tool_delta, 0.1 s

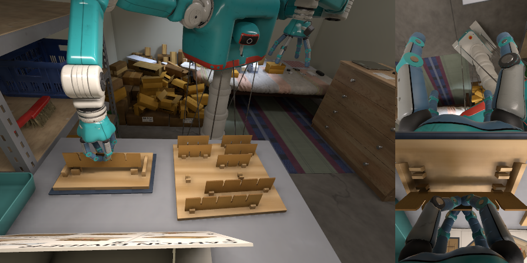R -223 400 409, 0 100 0, 77 0 -64, 2, tips 0 -8 122, 8 0 123, 0 7 122, -7 0 122. L 351 187 763, 0 100 0, -75 0 -67, 126, tips 0 73 123, 73 0 123, 0 -73 123, -73 0 123. Base. Camera 486, 5 58 81, 100 -9 0

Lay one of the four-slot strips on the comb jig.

R500501511500500500498t500513492i478500485m500480486r520500485 B500500500
